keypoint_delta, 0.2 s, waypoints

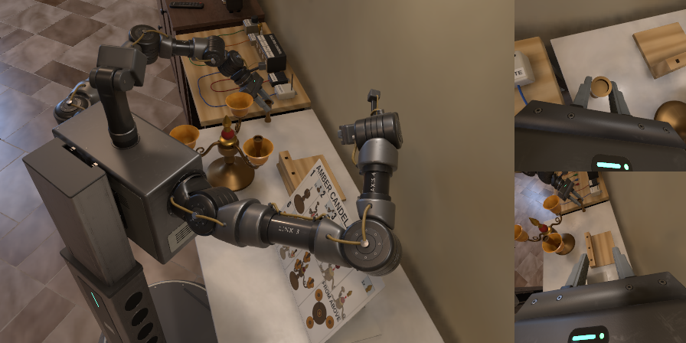R 239 840 949, -16 67 73, 98 0 21, 44. L 32 1107 1404, 65 73 -21, -30 -1 -96, 31. Base. Camera 1215, -1 72 69, 100 1 0

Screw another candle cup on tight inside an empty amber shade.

R499500499 L493444489512501536492500477 B500500500
